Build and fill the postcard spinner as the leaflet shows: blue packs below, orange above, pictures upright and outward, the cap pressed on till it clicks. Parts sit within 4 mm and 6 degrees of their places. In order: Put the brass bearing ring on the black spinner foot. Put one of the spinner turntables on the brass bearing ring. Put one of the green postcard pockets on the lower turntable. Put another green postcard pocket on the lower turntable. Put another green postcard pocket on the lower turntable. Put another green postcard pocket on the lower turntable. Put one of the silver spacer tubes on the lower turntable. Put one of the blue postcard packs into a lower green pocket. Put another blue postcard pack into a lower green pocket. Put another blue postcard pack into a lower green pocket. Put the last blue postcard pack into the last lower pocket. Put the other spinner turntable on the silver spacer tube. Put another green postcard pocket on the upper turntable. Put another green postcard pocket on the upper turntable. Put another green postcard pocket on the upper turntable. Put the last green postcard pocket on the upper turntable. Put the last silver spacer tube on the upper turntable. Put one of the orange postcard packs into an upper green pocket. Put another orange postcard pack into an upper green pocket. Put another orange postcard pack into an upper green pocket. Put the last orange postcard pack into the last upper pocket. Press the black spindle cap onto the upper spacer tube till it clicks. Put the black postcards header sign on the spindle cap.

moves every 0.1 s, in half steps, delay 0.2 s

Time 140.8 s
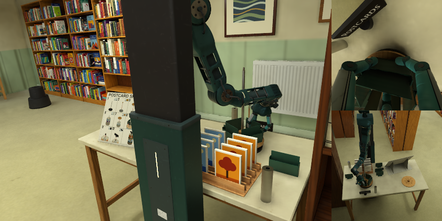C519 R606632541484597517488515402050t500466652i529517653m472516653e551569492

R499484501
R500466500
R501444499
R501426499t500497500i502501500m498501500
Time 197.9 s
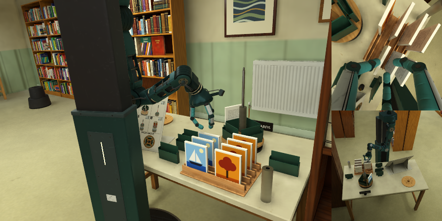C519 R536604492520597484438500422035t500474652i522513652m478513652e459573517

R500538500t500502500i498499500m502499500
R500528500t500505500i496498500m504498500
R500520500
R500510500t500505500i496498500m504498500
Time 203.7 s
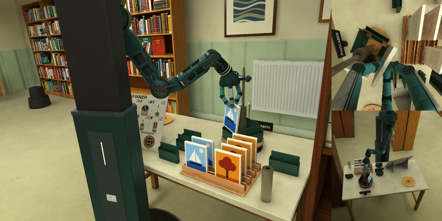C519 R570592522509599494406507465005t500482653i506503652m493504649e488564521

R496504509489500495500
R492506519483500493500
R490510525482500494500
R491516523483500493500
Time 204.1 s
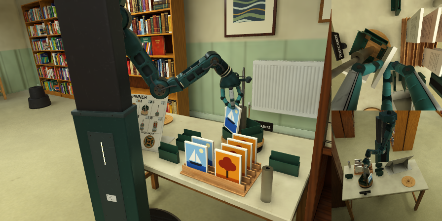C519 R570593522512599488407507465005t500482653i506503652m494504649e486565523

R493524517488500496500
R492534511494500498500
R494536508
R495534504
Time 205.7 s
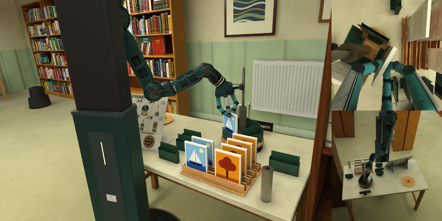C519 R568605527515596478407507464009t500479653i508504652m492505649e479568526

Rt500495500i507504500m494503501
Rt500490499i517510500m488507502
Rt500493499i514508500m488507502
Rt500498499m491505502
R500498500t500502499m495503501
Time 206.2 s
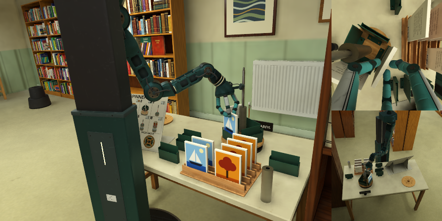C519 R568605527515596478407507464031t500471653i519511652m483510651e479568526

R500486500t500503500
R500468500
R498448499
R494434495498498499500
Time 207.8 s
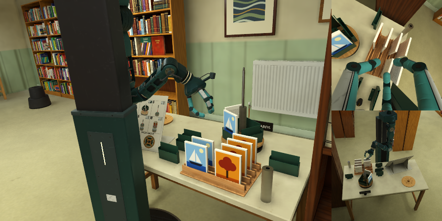C519 R532588487547580462434503425035t500474652i523513652m478513652e446573524

R469542471484494488500
R482552480489498492500
R493548490494500495500
R496536495496500499500
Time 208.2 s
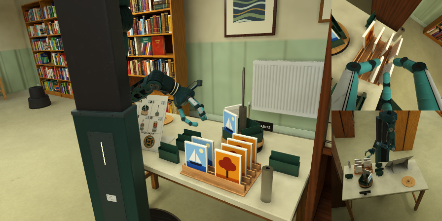C519 R527595482555572457437501422035t500474652i523513652m478513652e436572534

R498520499
hold
hold
hold
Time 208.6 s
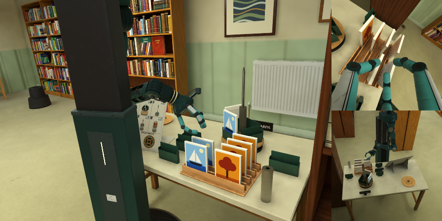C519 R527600481555571455437500422035t500474652i523513652m478513652e435571535

R502512504
R504526508501500498500
R503544510
R503558507
R500560503
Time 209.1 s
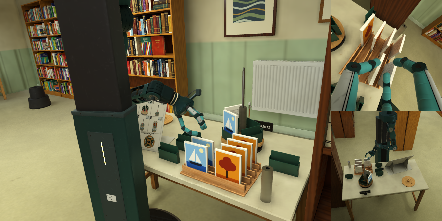C519 R527603482555571456437500422035t500474652i523513652m478513652e433571535

R500554500
R500544500
R500534500t500503500i498499500m502499500
R500524500t500505500i496498500m504498500
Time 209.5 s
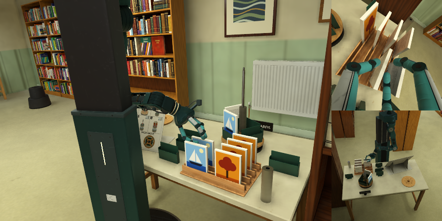C519 R528616483555571456437500422035t500474652i523513652m478513652e433571535

R500518500t500505500
Rt500505500i496498500m504498500
Rt500505500i496498500m504498500
Rt500505500i496498500m504498500
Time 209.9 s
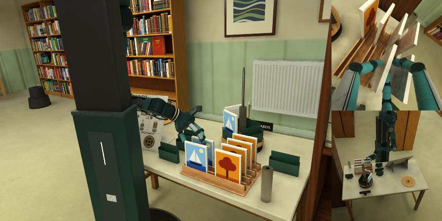C519 R528620483555571456437500422027t500479652i520511652m481511652e433571535

Rt500505500i496498500m504498500
Rt500505500i496498500m504498500
Rt500501500i496498500m504498500
Ri496497500m499500500
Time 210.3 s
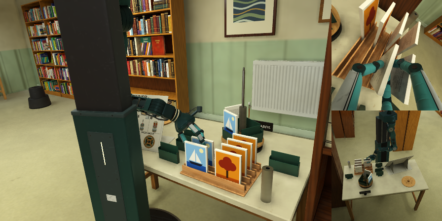C519 R528620483555571456437500422017t500485653i516509653m485509653e433571535

Ri495497499
Ri495497499
Rt500505498i496498498m505497498
Rt500511495i490494494m513493494
Rt500517492i483490489m519489490
Rt500517491i482489488m517490490
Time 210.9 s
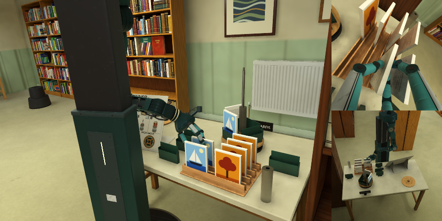C519 R528620483555571456437500422014t500484653i512507653m486508652e433571535

Rt500518491i485491491m513492492
R500498500t500517491i488492492m511493493
R500484500i489492492m510493493
R500466500i489492492m510493493
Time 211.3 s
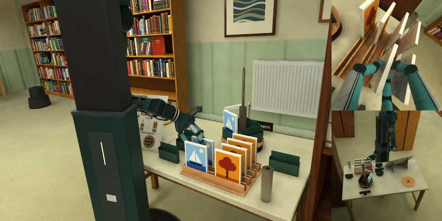C519 R528620483555571456437501422007t500484653i508505650m491505650e433571535

R498444499i486492490m513492491
R502426501500498500500
R510410507503496500500
R524400515504490498500
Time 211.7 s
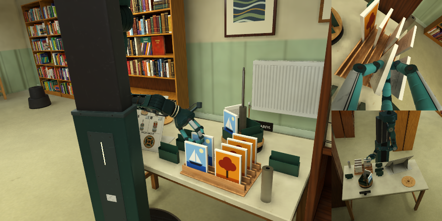C519 R528609483556571456438501422006t500483653i508504650m492504649e433571535

R545402527507482497500
R562408537508472496500
R570414543507464497500
R575418544504458498500
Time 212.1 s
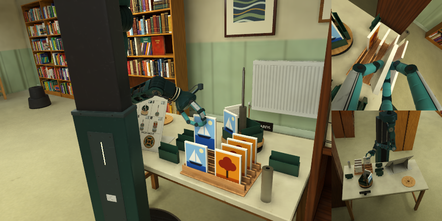C519 R534591487560571464446504416006t500483653i507504650m492504649e441573528

R582424544500452497500
R589430544495450497500
R595436543495448494500
R597444543494446491500
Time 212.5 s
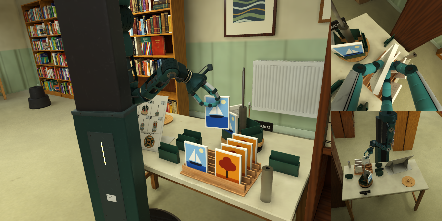C519 R551575497569571486474506404006t500483653i507504650m493504649e463572515

R599450544497446488500
R598460546499448487500
R590480540505454486500
R577508530507464487500
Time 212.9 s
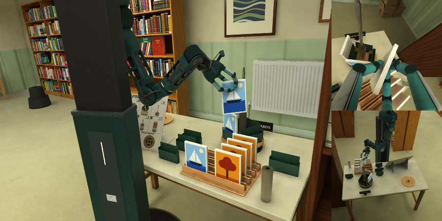C519 R572563507575566511512502401006t500483653i507504650m493504649e485564505

R558548519507478490500
R541580508507488493500
R523584502
R511572498
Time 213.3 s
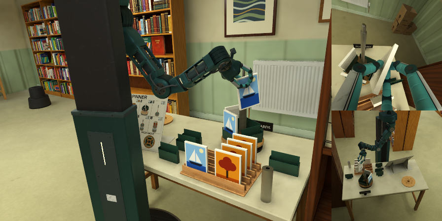C519 R587568513575559531535505407006t500483653i507504650m493504649e493559503

R504560498501500498500
R501552498
R498532499
hold
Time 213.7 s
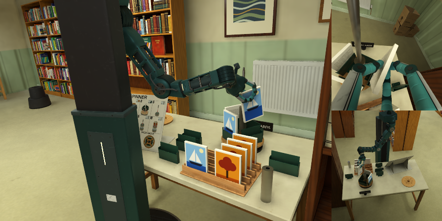C519 R590583513575557534537506407006t500483653i507504650m493504649e493560504

hold
hold
R500500500
hold
R501508498498496499500
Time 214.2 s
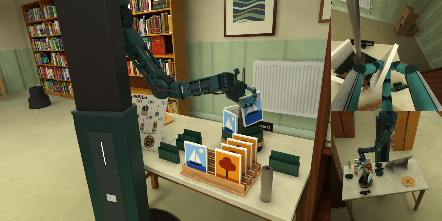C519 R590585513575557533537506407006t500483653i507504650m493504649e492560504

R500516497496494499500
R500524497
R500528500500498500500
R498530506
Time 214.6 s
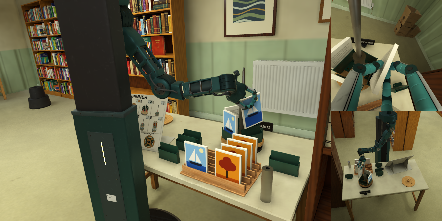C519 R590589513574557534539504408006t500483653i507504650m493504649e493559503

R497526508
R495524506
R495520504
R491516499
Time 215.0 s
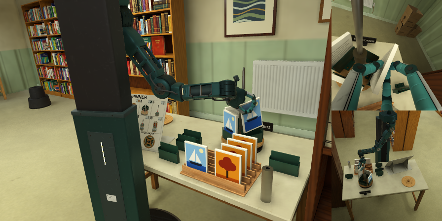C519 R589594514574557535540504408006t500483653i507504650m493504649e493559504

R488512496
R488506496499500502500
R494504498498500503500
R506502502495500511500
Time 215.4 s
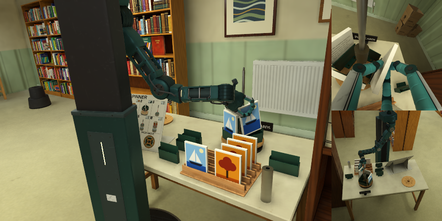C519 R587597514574558535540504408006t500483653i507504649m493504649e491560504

R515504506494500518500
R521508508493500520500
R520516507494500518500
R516526504496500512500
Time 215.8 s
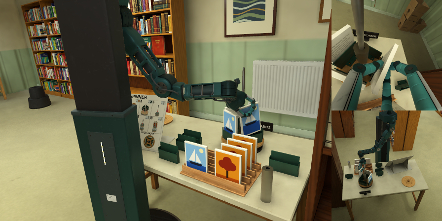C519 R590599515568566532539505408006t500483653i507504649m493504649e496557504

R510534503
R507534500499500502500
R504530498
R501524498
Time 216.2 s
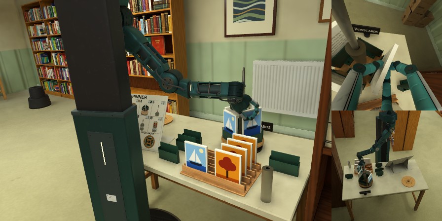C519 R592606515564571531539505408006t500483653i507504649m493504649e502553503

R500520500
hold
hold
R497500500
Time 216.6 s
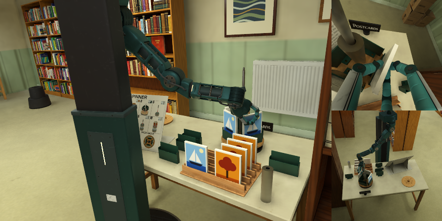C519 R593610515564571531539505408006t500483653i507504649m493504649e503552503

hold
hold
R496500499500504500500
R494500498500510500500
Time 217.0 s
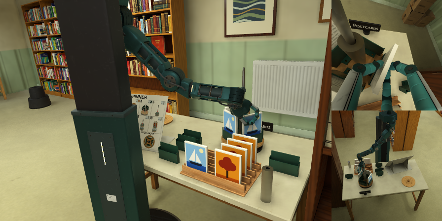C519 R593610515564571531539505408006t500483653i507504649m493504649e503552503

R488500499500518500500
R481500499500524500500
R473500500500534500500
R467502501500544500500
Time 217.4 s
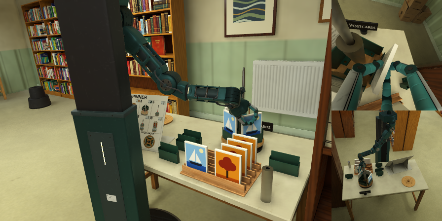C519 R590610514567571523528505404005t500483653i507504649m493504649e496558506

R464502506500550500500
R463500508500552500500
R463500510500552500500i488493492m511493492
R465502514500552497500
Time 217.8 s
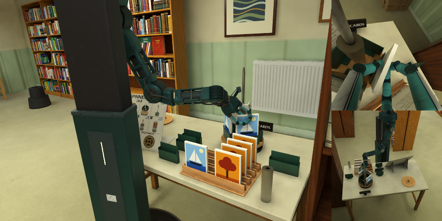C519 R584610514570571499494505400005t500483653i507504649m493504649e478568514

R468500517500548497500
R471500516500544500500
R477500515500538500500
R482500514500532500500
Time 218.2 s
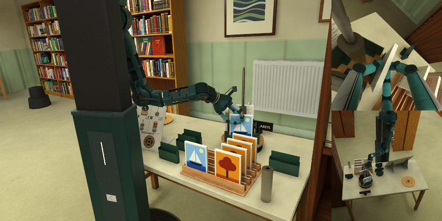C519 R576610517565571473457505410005t500483653i507504649m493504649e466572521

R486500512500526500500
R490500510500520500500
R493500510500514500500
R495500506500508500500
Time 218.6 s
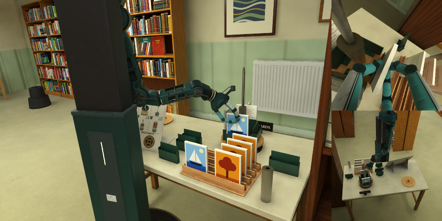C519 R574610519560571462443505418005t500483653i507504649m493504649e463572523

R498500503501504498500
hold
R499500502
hold
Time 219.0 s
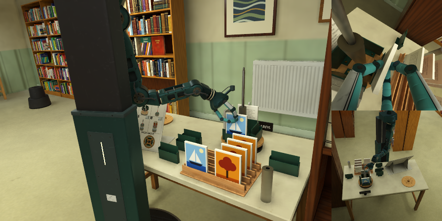C519 R573610519559570460440506421005t500483653i507504649m493504649e463572523

Rt500514494i491494495m508494495
Rt500505498i497498498m503498498
R500498500499500502500t500499500i501500500m499500500
Rt500499500i501501500m499501500
Rt500498500i502501500m498501500
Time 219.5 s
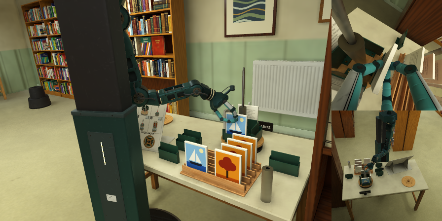C519 R573610519559571460440505420007t500482654i507504650m492504649e463572523

Rt500498499i502501500m498501500
Rt500495499i507504501m494504501
Rt500493499i512507502m487508502
Rt500495499i511507502m488507502
